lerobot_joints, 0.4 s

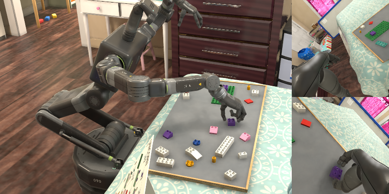R joints 127 44 -104 81 85 -52 25, 724 -236 43, 0 0 -100, 96 27 0, 45, tips 15 17 124, 24 76 125, 6 77 126, -10 40 66, -21 39 60. L joints 159 81 -75 127 105 -107 48, 386 331 261, 0 0 -100, -100 0 0, 96, tips 15 12 123, 21 -106 124, 4 -106 125, -13 -107 122, -28 -104 102. Torso joints 50. Base. Camera 906 -1732 1000, -32 81 -49, 94 34 -5
{"right_j1.pos": 126.9, "right_j2.pos": 44.5, "right_j3.pos": -103.9, "right_j4.pos": 81.4, "right_j5.pos": 84.5, "right_j6.pos": -52.1, "right_j7.pos": 25.4, "right_grip.pos": 47, "right_thumb_x.pos": 14.6, "right_thumb_y.pos": 16.5, "right_thumb_z.pos": 124.1, "right_index_x.pos": 24.0, "right_index_y.pos": 76.3, "right_index_z.pos": 125.3, "right_middle_x.pos": 6.0, "right_middle_y.pos": 76.6, "right_middle_z.pos": 125.6, "right_ring_x.pos": -10.0, "right_ring_y.pos": 40.1, "right_ring_z.pos": 65.8, "right_little_x.pos": -21.2, "right_little_y.pos": 39.3, "right_little_z.pos": 59.6, "left_j1.pos": 159.0, "left_j2.pos": 81.4, "left_j3.pos": -74.9, "left_j4.pos": 126.5, "left_j5.pos": 105.0, "left_j6.pos": -107.4, "left_j7.pos": 47.6, "left_grip.pos": 100, "left_thumb_x.pos": 15.0, "left_thumb_y.pos": 12.0, "left_thumb_z.pos": 123.1, "left_index_x.pos": 21.1, "left_index_y.pos": -105.7, "left_index_z.pos": 124.2, "left_middle_x.pos": 4.0, "left_middle_y.pos": -106.2, "left_middle_z.pos": 125.3, "left_ring_x.pos": -12.5, "left_ring_y.pos": -106.9, "left_ring_z.pos": 121.5, "left_little_x.pos": -28.1, "left_little_y.pos": -104.4, "left_little_z.pos": 102.2, "t1.pos": 49.9, "forward.pos": 0.0, "left.pos": 0.0, "turn_left.pos": 0.0}

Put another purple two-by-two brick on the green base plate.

{"right_j1.pos": 125.9, "right_j2.pos": 44.6, "right_j3.pos": -104.0, "right_j4.pos": 81.4, "right_j5.pos": 83.7, "right_j6.pos": -51.1, "right_j7.pos": 25.7, "right_grip.pos": 31, "right_thumb_x.pos": 14.6, "right_thumb_y.pos": 22.3, "right_thumb_z.pos": 124.1, "right_index_x.pos": 24.0, "right_index_y.pos": 67.8, "right_index_z.pos": 125.3, "right_middle_x.pos": 6.0, "right_middle_y.pos": 66.6, "right_middle_z.pos": 125.6, "right_ring_x.pos": -10.0, "right_ring_y.pos": 40.2, "right_ring_z.pos": 65.8, "right_little_x.pos": -21.6, "right_little_y.pos": 39.1, "right_little_z.pos": 59.0, "left_j1.pos": 159.0, "left_j2.pos": 81.4, "left_j3.pos": -74.9, "left_j4.pos": 126.5, "left_j5.pos": 105.0, "left_j6.pos": -107.4, "left_j7.pos": 47.6, "left_grip.pos": 100, "left_thumb_x.pos": 15.0, "left_thumb_y.pos": 12.0, "left_thumb_z.pos": 123.1, "left_index_x.pos": 21.1, "left_index_y.pos": -105.7, "left_index_z.pos": 124.2, "left_middle_x.pos": 4.0, "left_middle_y.pos": -106.2, "left_middle_z.pos": 125.3, "left_ring_x.pos": -12.5, "left_ring_y.pos": -106.9, "left_ring_z.pos": 121.5, "left_little_x.pos": -28.1, "left_little_y.pos": -104.4, "left_little_z.pos": 102.2, "t1.pos": 49.9, "forward.pos": -0.1, "left.pos": 0.1, "turn_left.pos": 0.0}
